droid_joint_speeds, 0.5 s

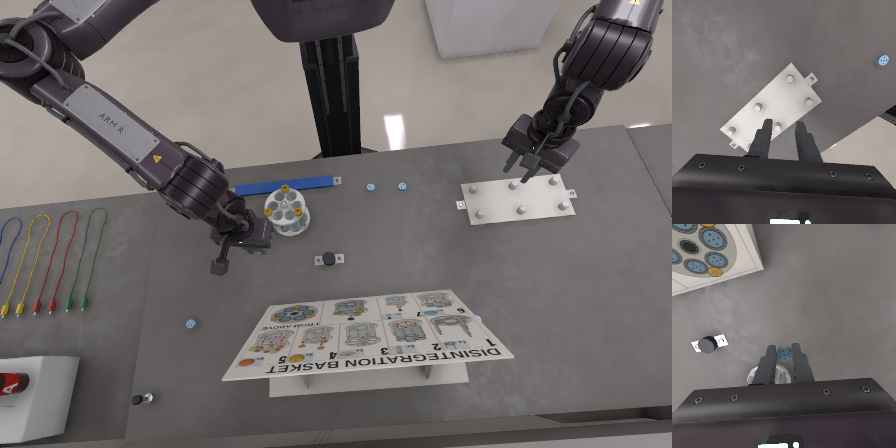R joints 86 49 -108 98 -69 -6 -28, 469 -242 94, 1 0 -100, -23 -97 0, 20. L joints 111 67 -127 111 -71 1 -99, 420 337 157, 0 0 -100, -77 -64 0, 30. Torso joints 817. Base. Camera 746 -42 790, -40 -2 -92, 14 99 -9

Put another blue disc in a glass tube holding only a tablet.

[0.37, -0.07, -0.15, 0.86, -0.12, 0.01, 0.79, 0.85, 0.05, -0.01, -0.05, 0.00, 0.01, 0.02, 0.01, 0.73, -0.004, 0.000, 0.000, 0.000]
